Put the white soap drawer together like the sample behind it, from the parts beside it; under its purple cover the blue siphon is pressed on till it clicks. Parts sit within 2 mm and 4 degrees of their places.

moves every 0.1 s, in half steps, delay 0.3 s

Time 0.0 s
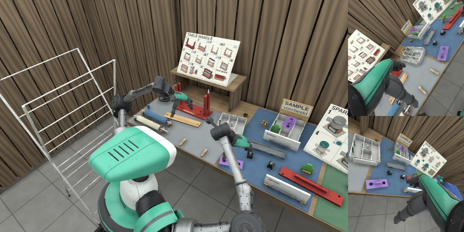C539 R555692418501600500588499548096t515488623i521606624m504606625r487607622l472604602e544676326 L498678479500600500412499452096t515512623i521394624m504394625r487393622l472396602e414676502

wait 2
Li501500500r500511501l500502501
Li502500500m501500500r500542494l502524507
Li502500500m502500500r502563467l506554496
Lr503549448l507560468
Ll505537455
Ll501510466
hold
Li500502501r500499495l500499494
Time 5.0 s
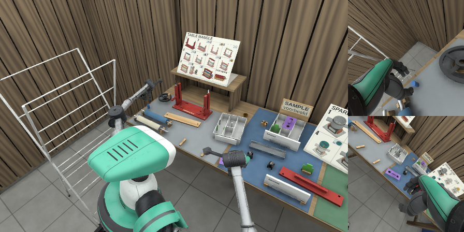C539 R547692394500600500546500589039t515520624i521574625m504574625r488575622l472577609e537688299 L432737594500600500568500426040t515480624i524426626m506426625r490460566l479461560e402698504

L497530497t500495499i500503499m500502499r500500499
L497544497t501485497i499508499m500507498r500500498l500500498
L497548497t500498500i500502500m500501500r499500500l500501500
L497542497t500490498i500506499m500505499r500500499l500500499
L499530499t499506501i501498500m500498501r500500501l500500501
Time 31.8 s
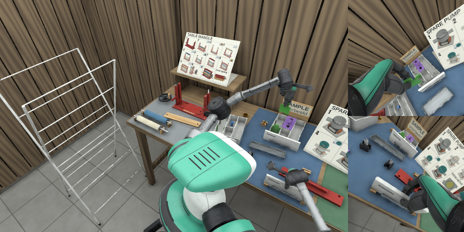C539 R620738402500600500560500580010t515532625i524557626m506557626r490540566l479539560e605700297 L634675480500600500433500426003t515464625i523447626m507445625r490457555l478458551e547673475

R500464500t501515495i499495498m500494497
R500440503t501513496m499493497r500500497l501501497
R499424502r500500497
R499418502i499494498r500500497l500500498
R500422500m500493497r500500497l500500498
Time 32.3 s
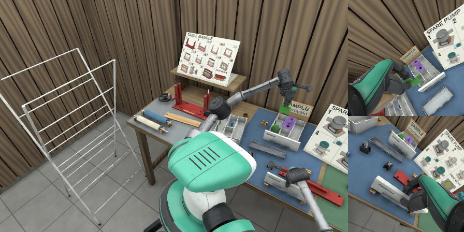C539 R620734402500600500560500580008t515534624i524557625m507557625r490540564l479539557e605699297 L634676480500600500433500426003t515464625i523447626m507445625r490457555l478458551e547673475

R500434500
R499448502r500501497l500501498
R499472502
R500488500
Rr500501498l500501498
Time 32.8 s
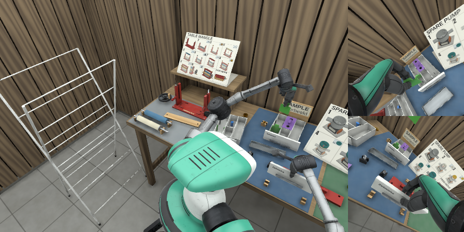C539 R620715402500600500560500580007t515534624i524557625m506556625r490540559l479540554e605691300 L634675480500600500433500426003t515464625i523447626m507445625r490457555l478458551e547673475

hold
hold
Rr499501499 B498505505
B495514512
L495500506498500499500 B492525521
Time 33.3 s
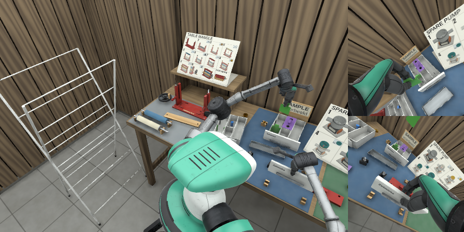C539 R620712402500600500560500580007t515534624i524557625m506556625r490542556l478542551e605689301 L634676480500600500433500426003t515464625i523447626m507445625r490457555l478458551e547673475

L491500511 B489534529
B487541535
B485545539
B483548542
B483549543
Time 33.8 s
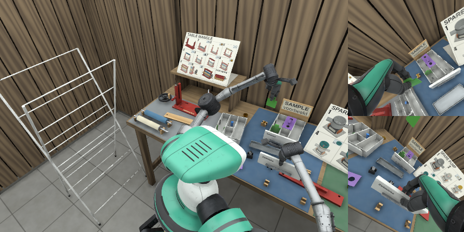C539 R610712420500600501555500584007t515534624i524557625m506556625r490542556l478542551e603690314 L618676499500600500438500421003t515464625i523447626m507445625r490457555l478458551e534673485

B484548541
B485544538
B487538533
B490529526
B493520517
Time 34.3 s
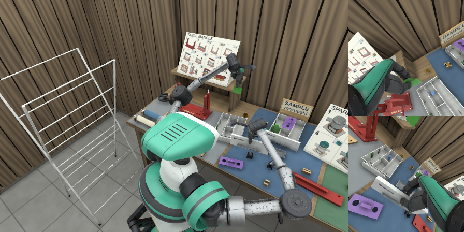C539 R583712457500600500541500591007t515534624i524557625m506556625r490542556l478542551e593689351 L580676536500600500451500413003t515464625i523447626m507445625r490457555l478458551e500673509

B497510508
hold
hold
hold
hold
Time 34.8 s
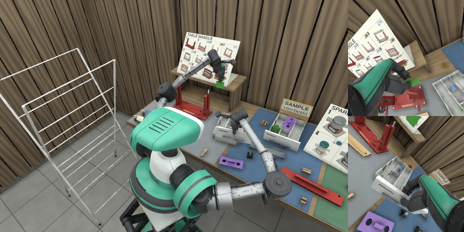C539 R569712472501600500535500594007t515534624i524557625m506556625r490542556l478542551e585689370 L560676550500600499457500410003t515464625i523447626m507445625r490457555l478458551e479673520

hold
hold
hold
R495498513500502500500
R488498531500506500500
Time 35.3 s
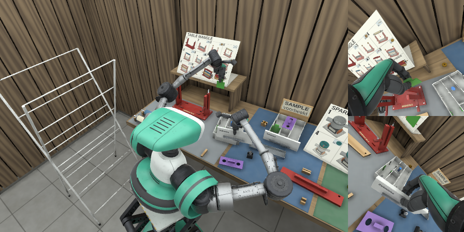C539 R570712472500600500535500594007t515534624i524557625m506556625r490542556l478542551e585689370 L561676550500600500457500410003t515464625i523447626m507445625r490457555l478458551e479673520

R478502552500510500500
R475508565500512500500
R476518563500510500500t501512496m499492496r500501500
R481528553502508499500
R489532533
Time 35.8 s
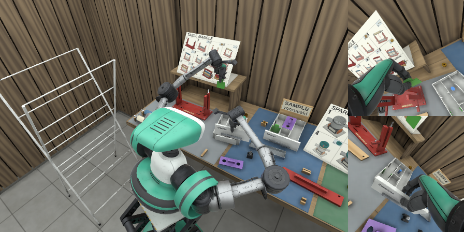C539 R568712477500600500539500592007t515534624i524557625m506556625r490542556l478542551e584688376 L562676550500600500457500410003t515464625i523447626m507445625r490457555l478458551e480673520

R493532515
R498520504
hold
hold
hold
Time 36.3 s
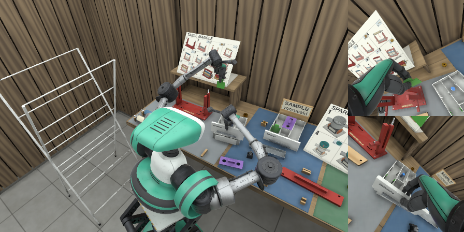C539 R564720489500600500544500590007t516534624i524557625m506556625r490543556l478542551e582689388 L562676550500600500457500410003t515464625i523447626m507445625r490457555l478458551e480673520

hold
hold
hold
R497496500
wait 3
R496510501503494498500
R492520503505490497500
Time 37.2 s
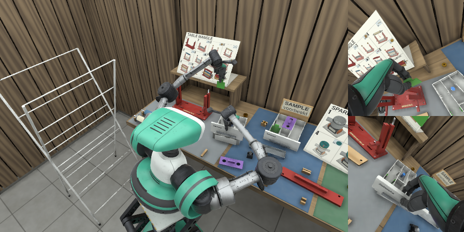C539 R563720489500600501544499590007t516534624i524557625m506556625r490543556l478542551e582690388 L561676550500600500457500410003t515464625i523447626m507445625r490457555l478458551e480673520

R494524502503492498500
R498520501
R500512500
hold
hold
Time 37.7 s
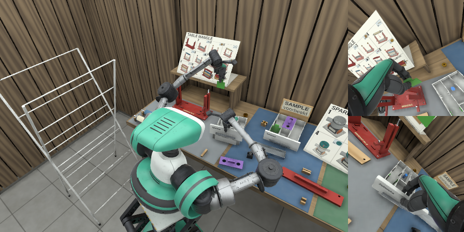C539 R562724490502600503539497592007t516534624i524557625m506556625r490543556l478542551e583692387 L562676550500600500457500410003t515464625i523447626m507445625r490457555l478458551e480673520

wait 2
R499500498
R500506500
R500510500
R500510500
R499510498t500511497
R499510498
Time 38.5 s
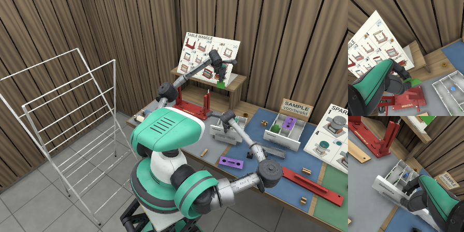C539 R562726490502600503539497592007t516534624i524557625m506556625r490543556l478542551e583693387 L561676550500600500457500410003t515464625i523447626m507445625r490457555l478458551e480673520

R500510500
R500510500
R500510500
R498510501
R498510501
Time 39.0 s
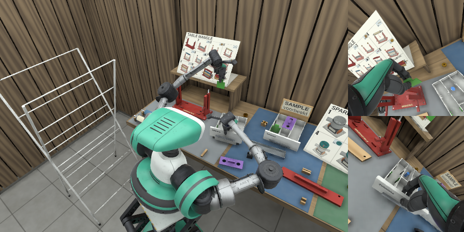C539 R562729490502600503539497592008t515533624i524556625m506556625r490543556l478542551e583694386 L561676550500600500457500410003t515464625i523447626m507445625r490457555l478458551e480673520

R500512500
R500512500
R499510498 Lt505487496m499504498
R499510498
R500510500
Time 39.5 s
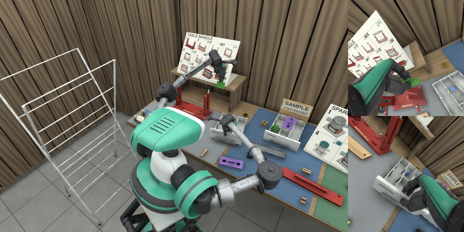C539 R563732490502600503539497592008t515533624i524556625m506555625r490543556l478542551e583696386 L561676550500600500457500410003t515464625i523447626m507445625r490457555l478458551e480673520

R500510500
R500510500
R500510500
R500510500
R500510500
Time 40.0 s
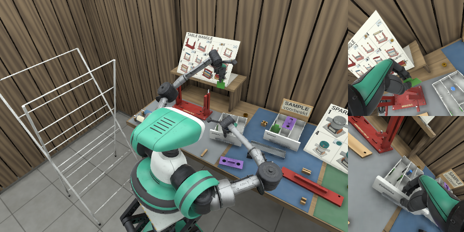C539 R563736490502600503539497592008t515533624i524556625m506555625r490543556l478542551e584697386 L561676550500600500457500410004t515465625i523447626m506445625r490457555l478458551e480673520

R499512498
R499510498
R500498500
R500498500
hold
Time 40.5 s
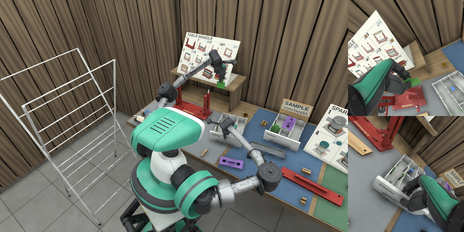C539 R563739490502600503539497592007t515533624i524556625m506555625r490543556l478542551e584698386 L561676550500600500457500410004t515465625i523447626m506445625r490457555l478458551e480673520

Lt503488496m500503499
hold
Rt500513496m500494497
Rt500512496
Rt500506498i499498499m500497498
